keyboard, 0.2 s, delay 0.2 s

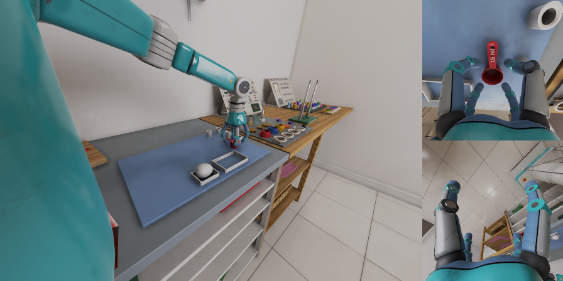R 506 -54 -173, 0 100 0, -64 0 77, 126, tips 0 -73 123, 72 0 123, 0 72 123, -72 0 123. L 98 252 541, 0 100 0, 1 0 100, 55, tips 0 34 123, 34 0 123, 0 -34 123, -34 0 123. Base. Head 50 25. Camera 292, 0 42 91, 100 0 0

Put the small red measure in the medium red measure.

-
